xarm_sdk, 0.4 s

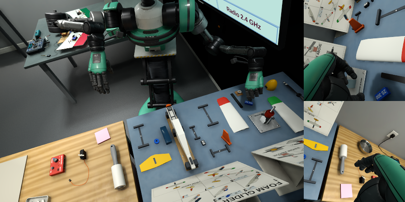R 471 -164 334, 0 0 -100, 100 0 0, 96, tips 15 -12 123, 21 106 124, 4 106 125, -13 107 122, -28 104 102. L 408 521 92, 16 30 -94, -90 43 -1, 19, tips 15 -23 124, 15 -70 125, 6 -44 74, -10 -40 66, -22 -39 59. Base. Camera 984 132 861, -59 -14 -79, -5 99 -14
right.set_servo_cartesian([471.3, -164.1, 333.5, -179.9, -0.1, 90.0])
right.set_gripper_position(850)
right.move_thumb(14.9, -12.0, 123.1)
right.move_index(21.1, 105.6, 124.2)
right.move_middle(3.9, 106.3, 125.3)
right.move_ring(-12.6, 106.7, 121.6)
right.move_little(-28.2, 104.4, 102.2)
left.set_servo_cartesian([407.6, 520.9, 91.7, -179.1, 19.9, -115.4])
left.set_gripper_position(165)
left.move_thumb(14.7, -23.3, 124.3)
left.move_index(15.3, -69.9, 125.1)
left.move_middle(6.5, -44.0, 74.3)
left.move_ring(-9.9, -39.6, 65.9)
left.move_little(-21.6, -38.8, 59.3)
base.move(0.0, 0.0, 0.0)

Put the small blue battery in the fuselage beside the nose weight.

right.set_servo_cartesian([471.4, -164.3, 333.2, -179.9, -0.1, 90.0])
left.set_servo_cartesian([406.0, 538.5, 79.1, -179.2, 20.4, -115.0])
left.set_gripper_position(166)
left.move_thumb(14.9, -22.8, 124.3)
left.move_index(15.3, -70.0, 125.1)
left.move_middle(6.5, -44.1, 73.8)
left.move_ring(-9.9, -39.7, 66.0)
left.move_little(-21.2, -39.3, 59.0)
base.move(0.1, 0.1, 0.0)
